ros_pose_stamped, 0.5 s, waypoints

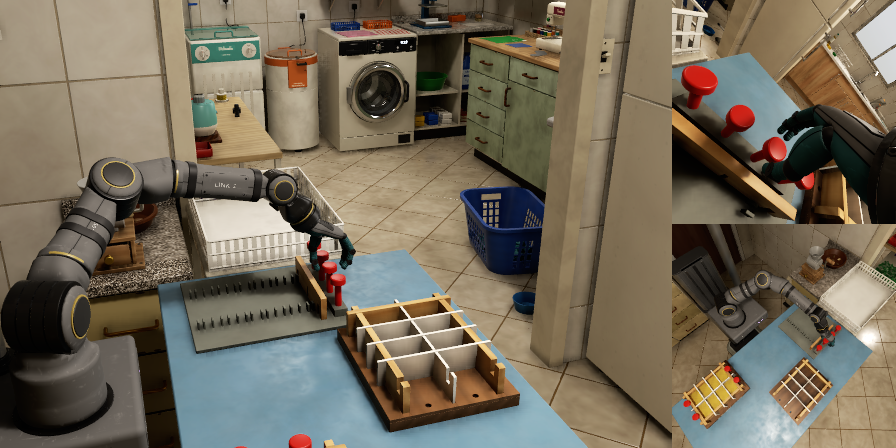R 583 283 88, 0 0 -100, 100 -2 0, 45, tips 12 11 104, 20 68 105, 6 68 105. Base. Camera 190 -1015 752, 28 88 -39, 95 -31 -2
pose: {position: {x: 0.5827, y: 0.2832, z: 0.0884}, orientation: {x: -0.714, y: -0.700, z: -0.001, w: 0.002}}
gripper: {position: 0.0445}
thumb: {thumb_x: 0.0124, thumb_y: 0.0108, thumb_z: 0.1042}
index: {index_x: 0.0205, index_y: 0.0681, index_z: 0.1052}
middle: {middle_x: 0.0058, middle_y: 0.0679, middle_z: 0.1055}
base: {forward: 0.0000, left: 0.0000, turn_left: 0.000}

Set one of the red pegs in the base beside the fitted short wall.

pose: {position: {x: 0.5824, y: 0.2833, z: 0.0888}, orientation: {x: -0.714, y: -0.700, z: -0.001, w: 0.002}}
gripper: {position: 0.0282}
thumb: {thumb_x: 0.0124, thumb_y: 0.0191, thumb_z: 0.1043}
index: {index_x: 0.0198, index_y: 0.0592, index_z: 0.1052}
middle: {middle_x: 0.0058, middle_y: 0.0579, middle_z: 0.1055}
base: {forward: 0.0000, left: -0.0001, turn_left: 0.000}
